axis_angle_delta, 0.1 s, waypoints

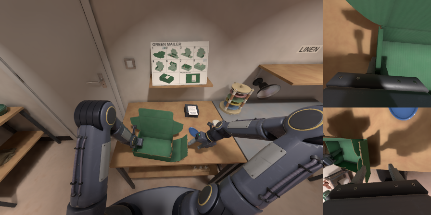R 368 -268 120, 13 48 -87, -21 -84 -49, 66. L 494 105 22, 39 -12 -91, -29 -96 0, 9. Base. Camera 55 -12 767, 73 -10 -68, -13 -99 0

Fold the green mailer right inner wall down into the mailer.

right position: -0.1 -0.2 -2.1; rotation: 0.12 0.24 -0.96 2.5
left position: 0.0 0.0 -0.2; rotation: 0.30 -0.92 -0.24 0.1; gripper: 0.6
base: 0.0 0.0 0.0
